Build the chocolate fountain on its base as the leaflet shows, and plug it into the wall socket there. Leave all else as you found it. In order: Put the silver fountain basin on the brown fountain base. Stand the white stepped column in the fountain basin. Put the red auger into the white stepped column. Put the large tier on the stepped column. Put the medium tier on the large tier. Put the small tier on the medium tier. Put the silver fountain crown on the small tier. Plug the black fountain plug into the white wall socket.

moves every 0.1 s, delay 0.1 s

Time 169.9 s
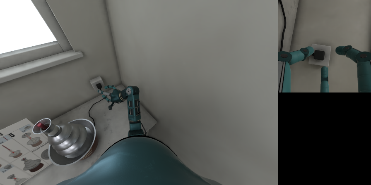C551 R434630358409509541509409539057t500463652i532518652m468518653e493641284 E500551

done
